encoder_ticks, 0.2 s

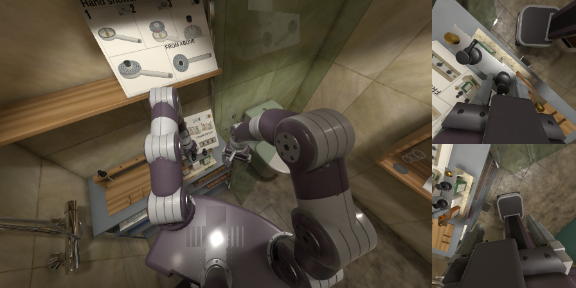R joints -41 21 18 104 0 38 41, 346 56 353, 0 0 -100, 0 -100 0, 94. L joints 26 54 8 107 -154 -18 30, 388 319 176, -2 -16 -99, -99 14 0, 45. Torso joints 916. Base. Camera 11 28 962, 54 20 -82, 35 -94 0
1587,2284,2249,3232,2048,2476,2509,94,2349,2666,2134,3268,297,1844,2392,45,916,0,0,2048

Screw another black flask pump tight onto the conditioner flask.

1588,2283,2250,3233,2048,2475,2509,94,2347,2665,2132,3270,285,1844,2404,45,917,0,0,2048
